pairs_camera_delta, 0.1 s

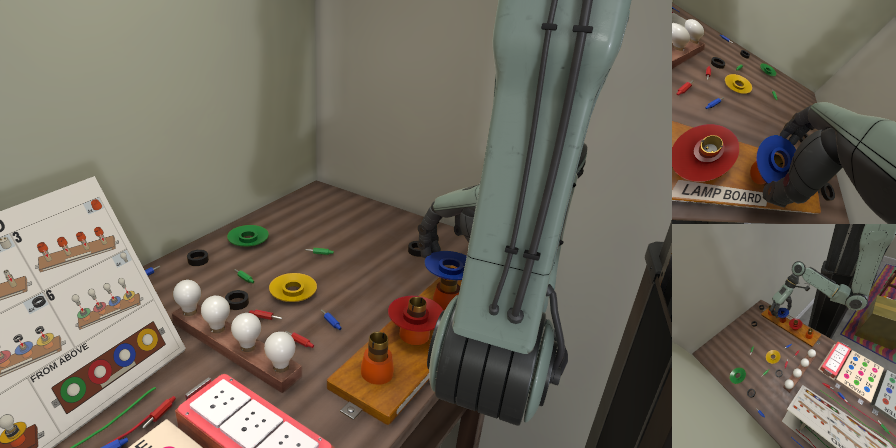R 195 62 912, -2 87 49, -57 -42 71, 80, tips 19 7 149, 31 106 150, 8 107 150, -14 52 68. Base. Camera 1447, 1 -88 -48

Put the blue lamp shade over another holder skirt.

position x=+0 y=+4 z=+2 grip=-15 thumb thumb_x=+0 thumb_y=+11 thumb_z=+0 index index_x=+0 index_y=-6 index_z=+0 middle middle_x=+0 middle_y=-5 middle_z=+0 ring ring_x=+0 ring_y=+0 ring_z=+0 | base forward=+0 left=+0 turn_left=+0.0
